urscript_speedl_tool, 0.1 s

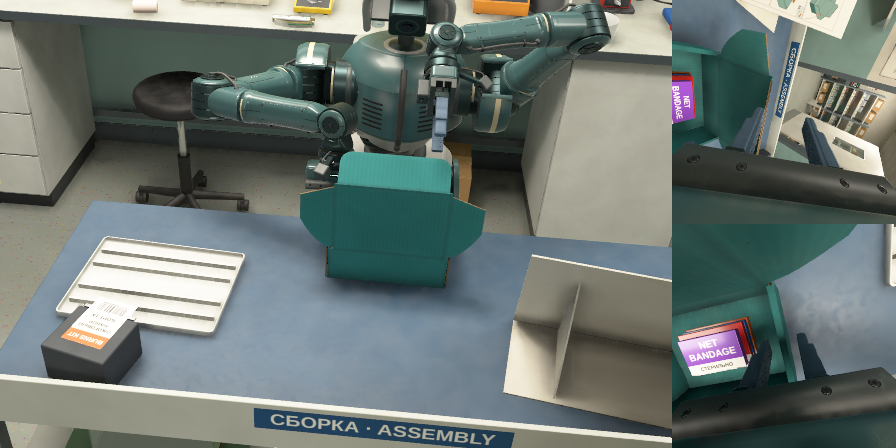R 25 928 1332, -2 98 -20, -99 0 10, 34. L 212 712 1298, -7 54 -84, -5 -84 -54, 50. Base. Camera 1013, 2 57 82, 100 -3 0

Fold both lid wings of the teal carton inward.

speedl(in_tool([0.023, 0.133, -0.116, 0.17, 0.14, 1.00]), a=5) # right
rq_move(177) # right
speedl(in_tool([0.157, -0.010, -0.038, 0.31, -0.03, 0.00]), a=5) # left
rq_move(171) # left
set_base([0.000, 0.000, 0.00])
